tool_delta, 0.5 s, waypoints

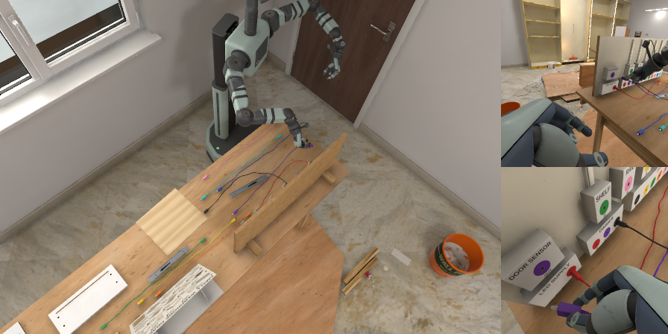R 408 1743 1101, 82 56 7, -32 56 -76, 2, tips 11 29 105, 14 49 106, 5 38 53, -9 36 48. L 537 1670 1552, -67 62 -41, -52 0 85, 14, tips 13 -20 105, 13 -58 106, 5 -36 63, -8 -34 55. Base. Camera 1892, 4 88 48, 100 -5 0

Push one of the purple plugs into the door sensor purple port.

R523514521482517550499t502511497i501488496r500500500 L500500500500500500500t500500500i500500500m500500500r500500500 B500500500
